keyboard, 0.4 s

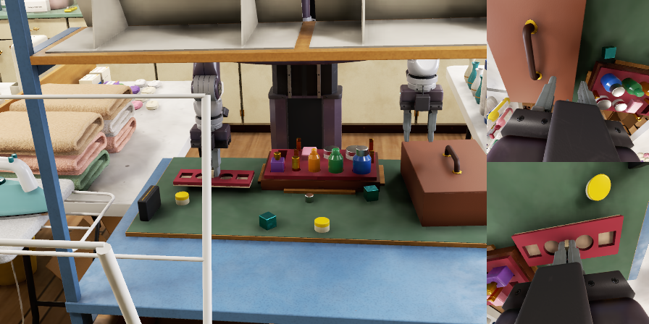R -117 686 1507, 0 100 0, -98 0 18, 7. L 391 592 1444, 0 100 0, -99 0 17, 45. Base. Camera 750, -2 40 91, 100 6 0

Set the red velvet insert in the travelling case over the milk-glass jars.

R> d46 r64 w11 x7
